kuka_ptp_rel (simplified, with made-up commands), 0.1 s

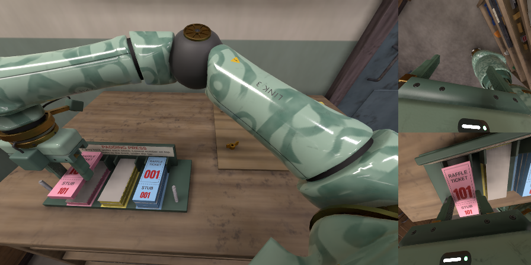R joints 123 -1 -101 74 141 -102 143, 528 60 85, 1 0 -100, -63 -77 0, 49. L joints -33 76 64 139 147 -136 89, 320 404 58, 0 0 -100, 0 -100 0, 110. Torso joints 196. Base. Head -37 41. Camera 199 -50 385, 60 -45 -66, -60 -80 0

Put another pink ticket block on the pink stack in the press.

R: PTP_REL {A1 -0.91, A2 0.25, A3 -0.29, A4 0.14, A5 -1.15, A6 0.72, A7 -0.42}
R: GRIP(43.3)
L: PTP_REL {A1 -0.01, A2 -0.03, A3 0.05, A4 0.03, A5 0.04, A6 -0.04, A7 0.03}
